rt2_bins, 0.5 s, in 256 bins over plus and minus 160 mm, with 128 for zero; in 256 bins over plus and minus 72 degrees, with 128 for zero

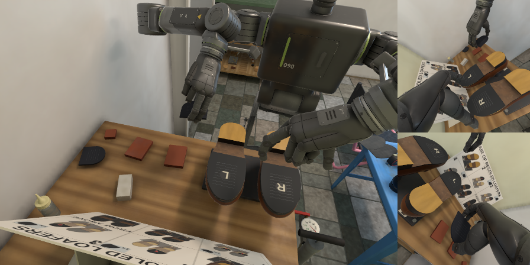R 445 -256 188, 10 -32 -94, 96 27 1, 66, tips 15 4 124, 23 85 125, 6 85 125, -10 43 56, -22 42 51. L 574 -1 244, 0 0 -100, -14 99 0, 96, tips 15 12 123, 24 -106 124, 6 -106 125, -10 -40 66, -21 -39 60. Base. Camera 907 -87 578, -68 -23 -70, -36 93 4

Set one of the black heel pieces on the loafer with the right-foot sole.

0 114 235 124 128 128 121 119 128 128 128 128 128 128 128 128 128 128 128 128 128 128 128 128 128 128 128 128 128 0 128 128 128 128 128 128 128 128 128 128 128 128 128 128 128 128 128 128
